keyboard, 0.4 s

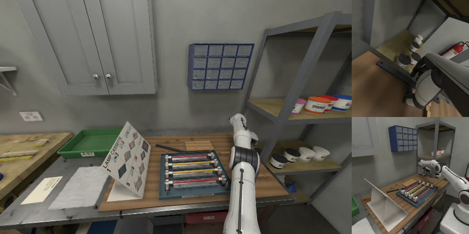R 569 667 759, 0 100 1, 100 0 9, 18, tips 24 38 154, 24 94 156, 9 62 104, -14 57 93, -31 55 84. Base. Head -5 28. Camera 681, 0 46 89, 100 0 0

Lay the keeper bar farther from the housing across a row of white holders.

> d1 x7 thumb 0 5 0 index 0 -4 1 middle 0 0 1
